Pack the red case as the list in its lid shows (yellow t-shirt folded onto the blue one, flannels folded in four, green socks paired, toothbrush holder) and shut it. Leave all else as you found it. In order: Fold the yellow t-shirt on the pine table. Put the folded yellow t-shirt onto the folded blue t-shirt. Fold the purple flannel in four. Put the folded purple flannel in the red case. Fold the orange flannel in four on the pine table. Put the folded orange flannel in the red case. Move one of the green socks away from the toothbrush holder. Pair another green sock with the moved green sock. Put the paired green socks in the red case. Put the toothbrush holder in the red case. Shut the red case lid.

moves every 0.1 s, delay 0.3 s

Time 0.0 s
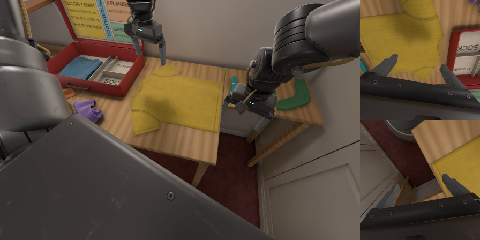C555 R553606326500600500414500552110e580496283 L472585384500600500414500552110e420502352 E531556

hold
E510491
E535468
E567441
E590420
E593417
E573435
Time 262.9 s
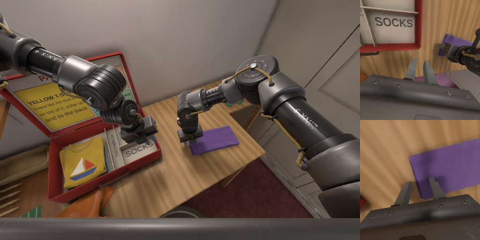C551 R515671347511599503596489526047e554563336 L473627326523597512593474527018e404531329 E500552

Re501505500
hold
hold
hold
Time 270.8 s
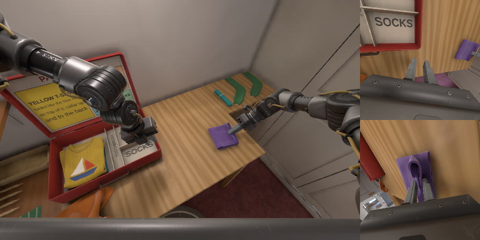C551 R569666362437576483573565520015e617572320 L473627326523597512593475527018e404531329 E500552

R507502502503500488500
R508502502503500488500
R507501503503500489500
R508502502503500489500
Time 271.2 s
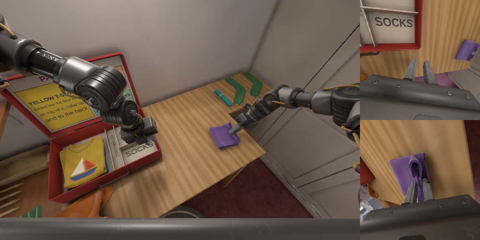C551 R572667363451586487583551522015e618567321 L473627326523597512593475527018e404531329 E500552

R508502502503500489500
R508501502503499489500
R509501502502500489500
R510500503502500492500
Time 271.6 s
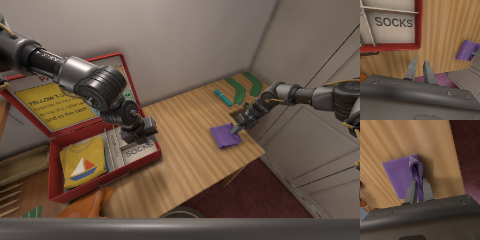C551 R575668364465593491590536524015e616564322 L473627326523597512593475527018e404531329 E500552

R511499503502500494500
R511499503501500495500
R509498502501500495500e501502499
R506495500e504501498
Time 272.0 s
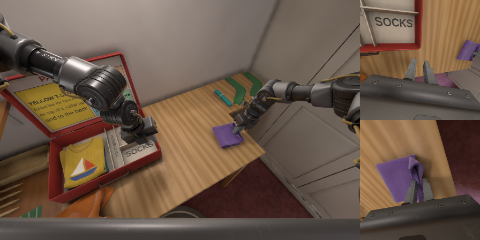C551 R579668365478597494594523525016e615562323 L473627326523597512593474527018e404531329 E500552

R504492497e506495497
R503486497
R502482496
R502476497
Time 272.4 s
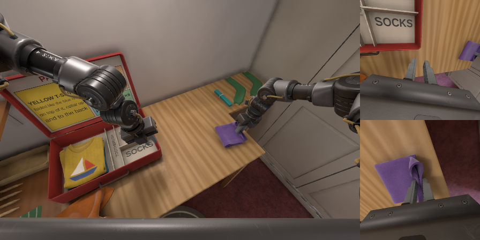C551 R582667365483598495595518526015e616561323 L473627326523597512593475527018e404531329 E500552

R503476496
R501484497
R500494498
R500499500
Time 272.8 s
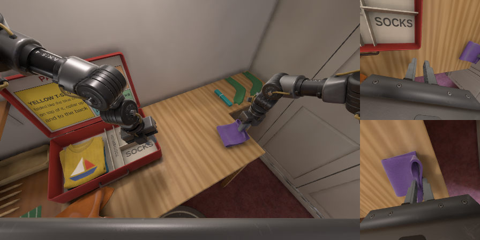C551 R583658364483598496595518526015e620555321 L473627326523597512593475527018e404531329 E500552

hold
hold
hold
hold
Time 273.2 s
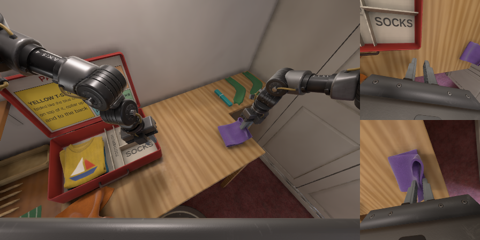C551 R583656363483598495595518525015e620554320 L473627326523597512593475527018e404531329 E500552

R494494499500500500497
R487488498500500500496
R482485498
R481485498500500500497
R481487497
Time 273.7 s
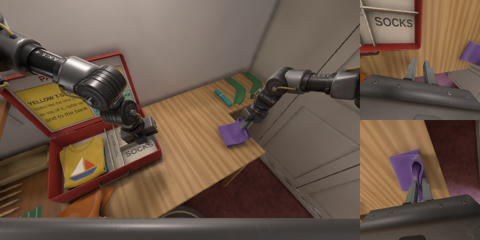C551 R581653363483598495595518526012e620552321 L473627326523597512593475527018e404531329 E500552

R482490496500500499500
R481491496501500497500
R479492496502500494500
R478492495502500492500
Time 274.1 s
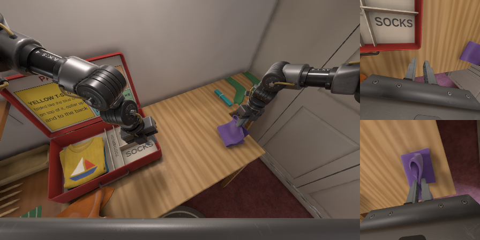C551 R573648362484599495595517525009e618549322 L473627327523597512593475527018e404531329 E500552

R478493495502500492504
R478495495502500492500
R478497495502500493500
R478500494501500494497e473495512
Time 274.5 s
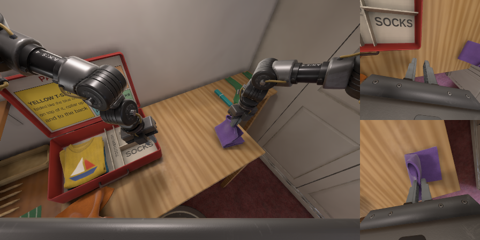C551 R565645360493600498596507526012e611547326 L473627326523597512593475527018e404531329 E500552

R477504494501500496500
R476507494501500497497
R477509493501500497497
R482508495501500497500
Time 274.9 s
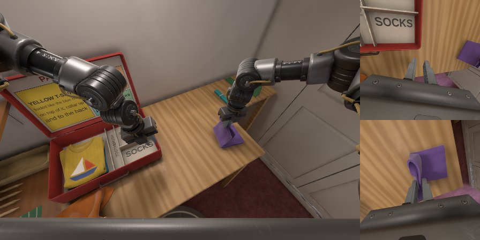C551 R555645358502600501597498526011e600546331 L473627327523597512593475527018e404531329 E500552

R488507496
R497504499499500504500
R504501501497500510500
R512500503496500513500
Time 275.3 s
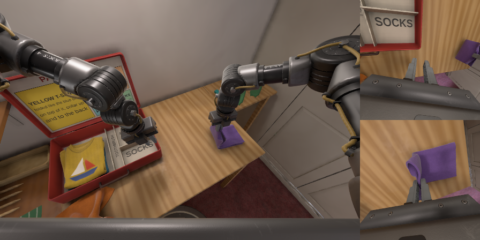C551 R548649356506600502596494526008e592548334 L473628326523597512593474527018e404531329 E500552

R516501504496500514505
R518501504497500515500
R517501504497500515500
R517502505496500514497
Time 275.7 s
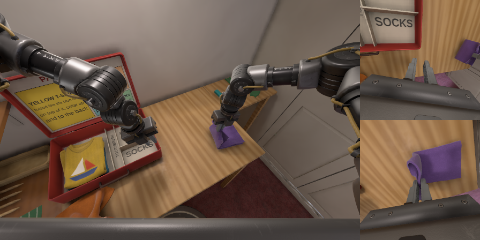C551 R551649357489599497596511526008e603551330 L473627326523597512593475527018e404531329 E500552

R517504504496500514500
R518507505496500514497
R518508505496500514497
R517509504496500514500
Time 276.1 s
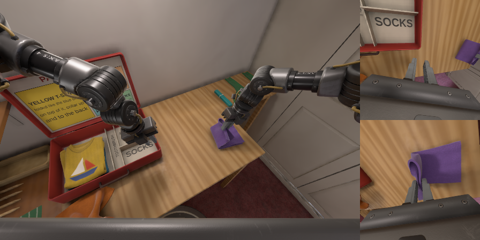C551 R558650359469595492592532524010e616555323 L473627327523597512593474527018e404531329 E500552

R516510504497500514500
R515510504498500512495
R513510503498500510500
R511511503498500509503
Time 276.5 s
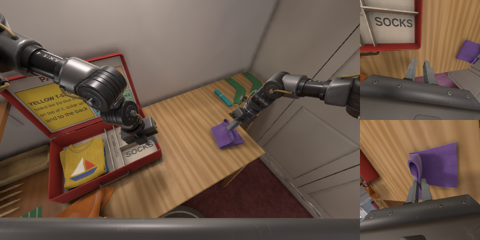C551 R565654360451586486583551522007e622561319 L473627326523597512593474527018e404531329 E500552

R510511503498500508500
R509512502498500508500
R508511502498500508500
R507512501498500506500
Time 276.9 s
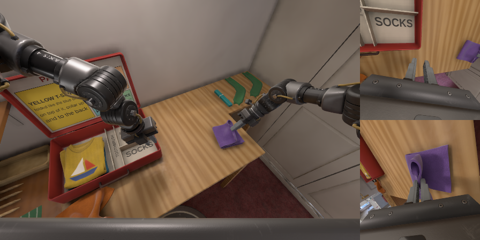C551 R571659362440578484576562521009e621567318 L473627326523597512593475527018e404531329 E500552

R506511502499500504500
R504511501499500503500
R503509500
R502506500500500501500
